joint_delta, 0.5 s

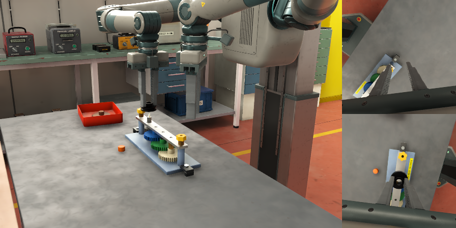R joints 83 21 -89 118 -97 92 7, 477 -21 949, 0 0 -100, -100 0 0, 28. L joints 114 52 -121 129 94 -72 -149, 474 264 994, 1 0 -100, 66 75 0, 43. Torso joints 740. Base. Camera 958 1064 1286, -44 -84 -30, -89 46 0

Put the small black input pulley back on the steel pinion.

R490500493499488495500473 B500500500
